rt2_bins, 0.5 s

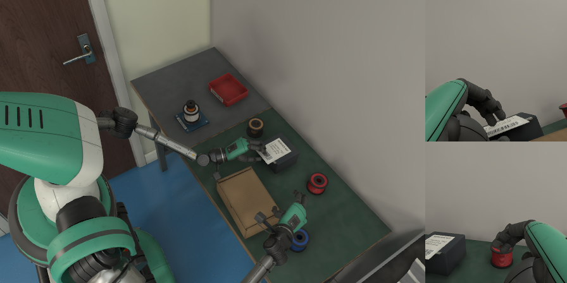R 632 -217 136, 29 69 -66, 92 -1 40, 69, tips 15 5 124, 24 89 125, 6 89 125, -10 40 66, -22 39 60. L 682 8 81, 79 -37 -48, -54 -6 -84, 20, tips 15 -29 124, 24 -64 125, 6 -64 125, -10 -40 66, -21 -39 60. Base. Camera 154 -591 1235, 28 52 -81, 89 -46 1

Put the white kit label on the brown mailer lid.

0 128 128 128 128 128 128 73 128 128 128 128 128 128 128 128 128 128 128 128 128 128 128 128 128 128 128 128 128 229 128 124 128 128 133 128 128 133 128 128 128 128 128 128 128 128 128 128
